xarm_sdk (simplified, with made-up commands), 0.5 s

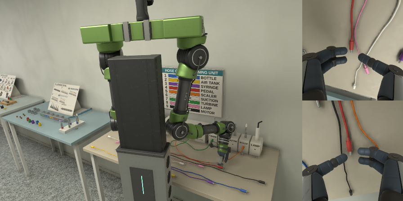R 187 -382 35, 10 -3 -100, 96 -27 10, 21, tips 0 -20 130, 12 19 131, -12 19 130. L 357 321 57, 21 -5 -98, -93 30 -21, 22, tips 0 20 129, 12 -19 131, -12 -19 131. Base. Camera -968 -374 866, 89 32 -33, 32 -95 -8
right.set_servo_cartesian([187.1, -382.5, 34.6, 174.3, 0.1, 74.2])
right.set_gripper_position(144)
right.move_thumb(0.0, -19.5, 129.9)
right.move_index(11.5, 18.7, 131.0)
right.move_middle(-11.5, 19.1, 130.4)
left.set_servo_cartesian([357.4, 320.7, 57.2, -167.7, 0.6, -107.5])
left.set_gripper_position(149)
left.move_thumb(0.0, 20.3, 129.3)
left.move_index(11.5, -19.1, 130.8)
left.move_middle(-11.5, -18.8, 130.8)
base.move(0.0, 0.0, 0.0)

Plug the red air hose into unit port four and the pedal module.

right.set_servo_cartesian([195.5, -368.0, 0.0, 179.6, -0.2, 75.2])
right.set_gripper_position(145)
right.move_thumb(0.0, -19.3, 129.8)
right.move_index(11.5, 18.6, 131.1)
right.move_middle(-11.5, 18.6, 130.4)
left.set_servo_cartesian([377.9, 305.4, 10.8, -176.8, 0.1, -105.4])
left.move_thumb(0.0, 20.7, 129.8)
left.move_index(11.5, -18.5, 130.9)
left.move_middle(-11.5, -19.4, 130.9)
